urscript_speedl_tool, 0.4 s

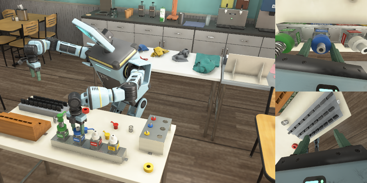R -710 797 1602, 0 100 0, -74 0 67, 75. L -324 912 1147, 1 100 0, 87 0 -49, 54. Base. Camera 1049, 1 49 87, 100 -3 0

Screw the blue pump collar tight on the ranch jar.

speedl(in_tool([0.000, 0.000, 0.000, 0.00, 0.00, 0.00]), a=5) # right
rq_move(82) # right
speedl(in_tool([0.000, 0.000, 0.005, -0.01, 0.00, 0.87]), a=5) # left
rq_move(139) # left
set_base([0.000, 0.000, 0.000])
